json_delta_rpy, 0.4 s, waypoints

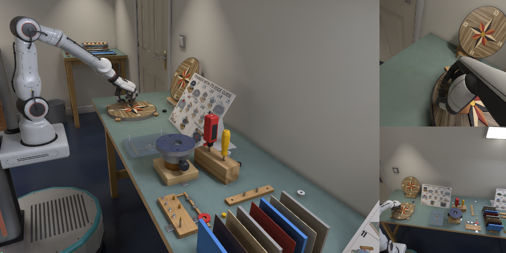R 570 184 842, 3 19 -98, 100 -6 2, 5, tips 24 47 155, 25 85 157, 9 62 94, -15 59 84, -31 57 77. Base. Camera 141 -1448 1434, 44 80 -41, 89 -46 4

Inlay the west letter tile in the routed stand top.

{"arm": {"position": {"x": -0.6, "y": 1.3, "z": -1.7}, "rotation": {"roll": -1.8, "pitch": -2.0, "yaw": 0.0}, "grip": 0.01, "thumb": {"thumb_x": 0.5, "thumb_y": 3.4, "thumb_z": -1.3}, "index": {"index_x": 1.1, "index_y": -3.6, "index_z": -1.0}, "middle": {"middle_x": -0.1, "middle_y": 0.0, "middle_z": 0.2}, "ring": {"ring_x": -0.3, "ring_y": 0.3, "ring_z": -0.4}, "little": {"little_x": 0.7, "little_y": -0.1, "little_z": 0.0}}, "base": {"forward": 0.1, "left": -0.1, "turn_left": 0.0}}
